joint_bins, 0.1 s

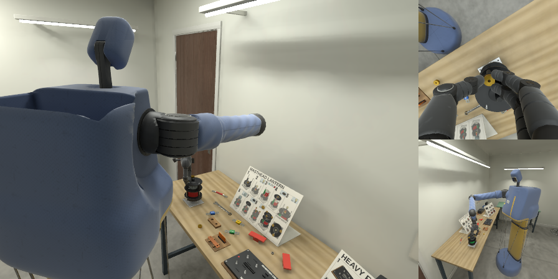R joints 83 28 -99 104 -80 -10 154, 699 -64 1030, 1 -1 -100, 98 21 1, 13, tips 0 -19 176, 15 15 177, -15 17 178. Torso joints 936. Base. Camera -627 -501 1780, 92 21 -32, 23 -97 3

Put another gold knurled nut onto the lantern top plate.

130 128 125 128 130 129 129 0 128 128 128 128 128 128 128 128 128 128 128 128 128
